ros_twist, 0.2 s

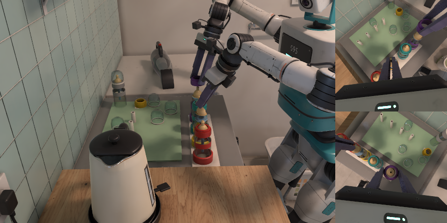R 457 -128 187, 33 9 -94, 27 -96 0, 53. L 488 51 174, 34 -37 -86, -74 -67 0, 7. Base. Camera 738 1024 679, -12 -87 -47, -99 16 -4

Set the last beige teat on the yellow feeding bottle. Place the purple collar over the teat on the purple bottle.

right_twist: {linear: {x: -0.002, y: -0.006, z: -0.073}, angular: {x: 0.00, y: 0.00, z: 0.00}}
right_gripper: {position: 0.043}
left_twist: {linear: {x: 0.000, y: 0.000, z: 0.000}, angular: {x: 0.00, y: 0.00, z: 0.02}}
left_gripper: {position: 0.006}
cmd_vel: {linear: {x: 0.000, y: 0.000}, angular: {z: 0.00}}
